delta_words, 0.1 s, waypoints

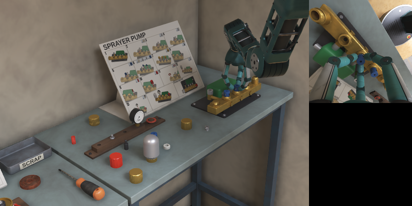R 290 626 1426, 0 100 0, -42 0 -91, 20, tips 0 -18 153, 16 9 153, -16 9 153. Base. Camera 707, -1 44 90, 100 3 0

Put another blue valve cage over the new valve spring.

R right 0 open 12t500493500i504503500m496503500 B499500500
